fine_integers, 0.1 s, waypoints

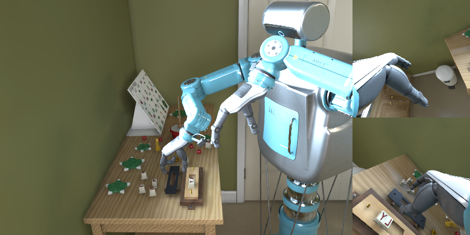R 530 -89 93, -1 0 -100, 95 -32 -1, 38, tips 15 10 125, 15 82 126, 6 43 74. L 463 256 374, 0 0 -100, -100 -7 0, 96, tips 15 12 123, 21 -106 124, 4 -106 125. Base. Camera 817 884 729, -28 -88 -38, -94 33 -7
53010,-8872,9298,-25481,-18324,165,3766,1529,1030,12450,1540,8247,12571,585,4345,7368,46331,25606,37357,23008,-21370,13,9600,1518,1198,12310,2119,-10567,12424,411,-10621,12530,0,0,0

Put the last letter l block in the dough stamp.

57858,-10612,9333,-25411,-18429,71,3840,1532,1050,12439,1542,8271,12571,569,4342,7383,46333,25620,37352,22916,-21473,-39,9600,1518,1198,12310,2119,-10567,12424,410,-10621,12529,-27,-46,-6
